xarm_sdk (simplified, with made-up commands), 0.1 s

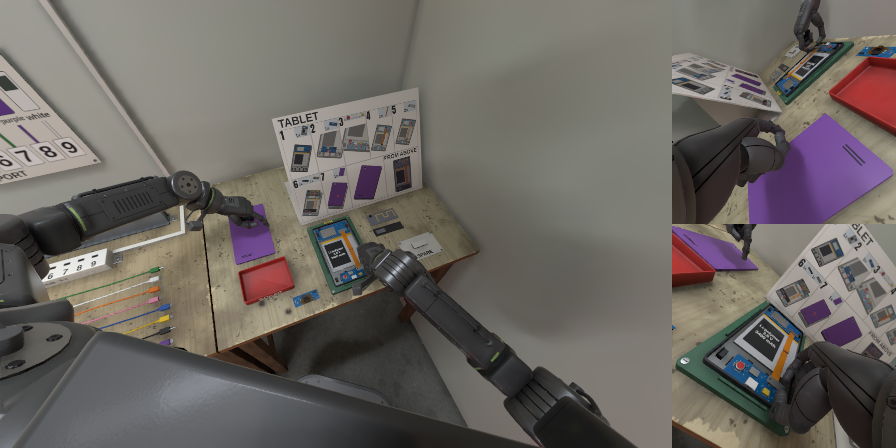R 438 13 18, 4 2 -100, 86 50 4, 5, tips 14 27 90, 15 52 92, 6 37 61, -9 34 54, -18 32 48. L 475 351 40, -2 -2 -100, -56 83 0, 0, tips 27 -65 80, 24 -92 102, 4 -34 54, -8 -32 50, -19 -31 46. Base. Head 13 54. Camera 124 18 641, 57 13 -81, 22 -97 0
right.set_servo_cartesian([438.5, 13.3, 17.6, 177.5, 0.0, 120.2])
right.set_gripper_position(53)
right.move_thumb(14.0, 27.0, 90.1)
right.move_index(14.8, 52.4, 91.6)
right.move_middle(5.6, 36.9, 61.0)
right.move_ring(-8.7, 33.6, 54.4)
right.move_little(-17.6, 32.3, 48.1)
left.set_servo_cartesian([475.0, 351.2, 40.2, -179.9, -1.6, -145.9])
left.set_gripper_position(0)
left.move_thumb(27.2, -65.2, 79.6)
left.move_index(24.0, -92.5, 102.1)
left.move_middle(4.3, -34.2, 53.6)
left.move_ring(-8.4, -31.9, 49.7)
left.move_little(-18.5, -31.1, 46.4)
base.move(0.0, 0.0, 0.0)
head.move(12.9, 54.4)

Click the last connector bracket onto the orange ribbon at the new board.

right.set_servo_cartesian([438.5, 13.5, 21.2, 177.5, 0.0, 120.2])
right.set_gripper_position(52)
right.move_thumb(14.2, 27.6, 90.2)
right.move_index(14.4, 52.2, 91.5)
right.move_middle(5.6, 37.1, 61.3)
right.move_ring(-8.8, 33.7, 55.2)
right.move_little(-17.4, 32.3, 49.1)
left.set_servo_cartesian([474.9, 351.1, 40.4, -179.9, -1.6, -146.0])
left.move_thumb(27.1, -65.2, 79.6)
left.move_index(24.1, -91.7, 101.7)
left.move_middle(4.2, -34.2, 53.5)
left.move_ring(-8.4, -31.5, 49.9)
left.move_little(-18.4, -31.1, 46.3)
base.move(0.1, 0.0, 0.0)
